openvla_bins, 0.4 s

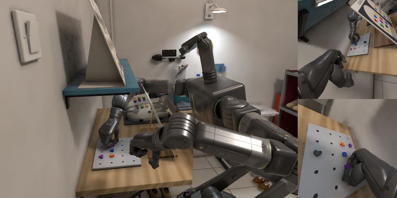R -176 228 997, 0 96 28, -47 25 -85, 7, tips 18 29 106, 18 60 108, 6 44 72, -10 40 64, -21 40 58. L -15 196 678, -18 87 47, 66 46 -60, 23, tips 16 -20 106, 16 -73 107, 6 -44 74, -10 -40 66, -21 -39 59. Base. Camera 514, -1 -96 -29

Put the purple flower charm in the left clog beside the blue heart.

128 123 126 128 128 128 0 128 128 128 128 128 128 128 128 126 128 128 126 128 128 126 128 128 128 128 128 128 62 128 128 128 128 128 128 128 128 128 128 128 128 128 128 128 128 128 128
